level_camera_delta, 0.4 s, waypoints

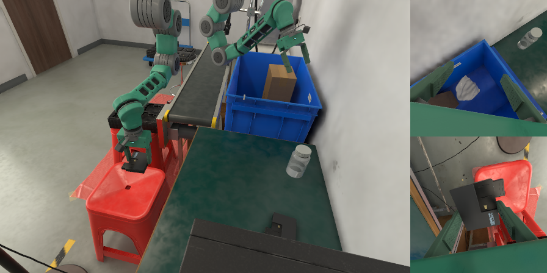R -238 636 634, 0 100 0, -99 0 13, 73. L 436 359 987, 44 82 -37, -83 21 -52, 104. Base. Camera 1440, 2 62 78, 100 -4 0

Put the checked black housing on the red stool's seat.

R433619561500507500491 L500500500 B500500500
